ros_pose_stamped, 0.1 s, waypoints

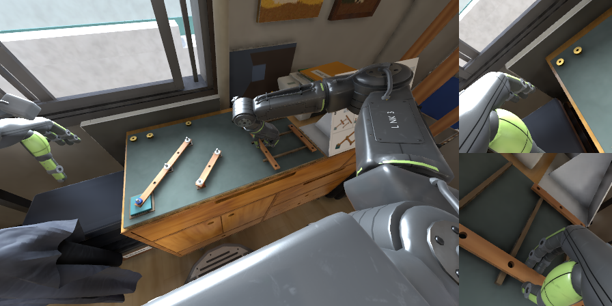R 432 -304 32, 1 0 -100, 0 -100 0, 16, tips 15 30 124, 24 61 125, 6 61 125, -9 40 59, -20 38 54. L 440 251 206, 0 0 -100, -100 0 0, 96, tips 15 12 123, 21 -106 124, 4 -106 125, -13 -107 122, -28 -104 102. Base. Head -21 51. Camera 93 -27 495, 58 -23 -78, -36 -93 0
right_pose: {position: {x: 0.4324, y: -0.3036, z: 0.0320}, orientation: {x: -1.000, y: 0.002, z: -0.003, w: 0.001}}
right_gripper: {position: 0.0159}
right_thumb: {thumb_x: 0.0149, thumb_y: 0.0301, thumb_z: 0.1239}
right_index: {index_x: 0.0240, index_y: 0.0608, index_z: 0.1251}
right_middle: {middle_x: 0.0063, middle_y: 0.0611, middle_z: 0.1250}
right_ring: {ring_x: -0.0095, ring_y: 0.0402, ring_z: 0.0587}
right_little: {little_x: -0.0205, little_y: 0.0382, little_z: 0.0544}
left_pose: {position: {x: 0.4400, y: 0.2507, z: 0.2063}, orientation: {x: 0.707, y: -0.708, z: 0.000, w: 0.001}}
left_gripper: {position: 0.0960}
left_thumb: {thumb_x: 0.0150, thumb_y: 0.0120, thumb_z: 0.1231}
left_index: {index_x: 0.0211, index_y: -0.1056, index_z: 0.1242}
left_middle: {middle_x: 0.0040, middle_y: -0.1062, middle_z: 0.1253}
left_ring: {ring_x: -0.0126, ring_y: -0.1069, ring_z: 0.1215}
left_little: {little_x: -0.0281, little_y: -0.1044, little_z: 0.1022}
base: {forward: 0.0000, left: 0.0000, turn_left: 0.000}
head: {pan: -0.372, tilt: 0.890}

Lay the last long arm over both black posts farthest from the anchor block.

right_pose: {position: {x: 0.4322, y: -0.3023, z: 0.0355}, orientation: {x: -1.000, y: 0.000, z: -0.003, w: -0.001}}
right_gripper: {position: 0.0014}
right_thumb: {thumb_x: 0.0183, thumb_y: 0.0609, thumb_z: 0.1110}
right_index: {index_x: 0.0213, index_y: 0.0444, index_z: 0.1182}
right_middle: {middle_x: 0.0053, middle_y: 0.0453, middle_z: 0.1170}
right_ring: {ring_x: -0.0096, ring_y: 0.0404, ring_z: 0.0587}
right_little: {little_x: -0.0199, little_y: 0.0381, little_z: 0.0547}
left_pose: {position: {x: 0.4398, y: 0.2507, z: 0.2063}, orientation: {x: 0.707, y: -0.708, z: 0.000, w: 0.001}}
base: {forward: -0.0001, left: -0.0003, turn_left: 0.000}
head: {pan: -0.370, tilt: 0.891}
